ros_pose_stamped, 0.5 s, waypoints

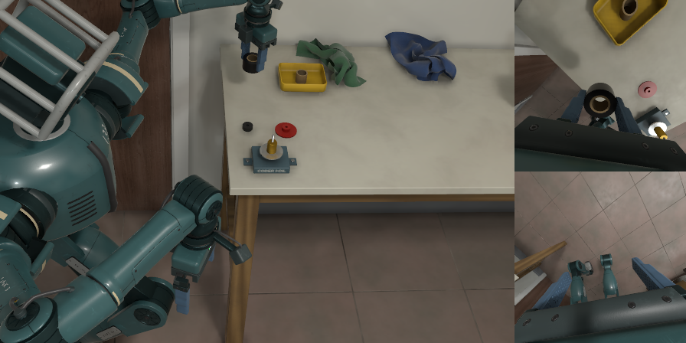R 391 -143 208, 0 0 -100, 0 -100 0, 110. L 258 610 134, -1 1 -100, 85 -53 -2, 50. Base. Camera 639 -820 1205, -16 69 -71, 95 30 8
right_pose: {position: {x: 0.3912, y: -0.1430, z: 0.2079}, orientation: {x: 1.000, y: 0.000, z: 0.000, w: 0.000}}
right_gripper: {position: 0.1100}
left_pose: {position: {x: 0.2576, y: 0.6098, z: 0.1345}, orientation: {x: -0.876, y: -0.483, z: 0.004, w: 0.006}}
left_gripper: {position: 0.0505}
base: {forward: 0.0000, left: 0.0000, turn_left: 0.000}

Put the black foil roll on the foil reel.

right_pose: {position: {x: 0.3913, y: -0.1430, z: 0.2077}, orientation: {x: 1.000, y: 0.000, z: 0.000, w: 0.000}}
left_pose: {position: {x: 0.3524, y: 0.4477, z: 0.1400}, orientation: {x: -0.876, y: -0.482, z: 0.002, w: 0.001}}
left_gripper: {position: 0.0455}
base: {forward: -0.0002, left: 0.0000, turn_left: 0.000}
